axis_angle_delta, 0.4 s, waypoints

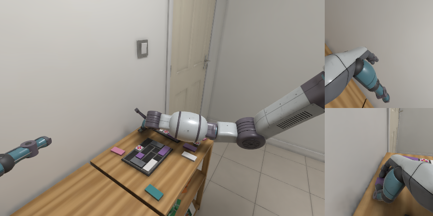R 828 -418 6, 58 -11 -80, -18 -98 0, 14, tips 24 33 134, 26 80 136, 9 54 92. L 814 227 384, 36 -93 -9, -93 -37 8, 119, tips 21 13 152, 30 -130 154, 6 -130 154. Camera 455 361 596, 27 -85 -46, -95 -31 2

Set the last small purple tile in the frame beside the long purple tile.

right position: -0.1 0.1 1.0; gripper: 0.0; thumb: 0.0 0.4 -0.1; index: 0.1 -0.5 -0.1; middle: 0.0 0.0 -0.5
left position: 0.0 0.0 0.0
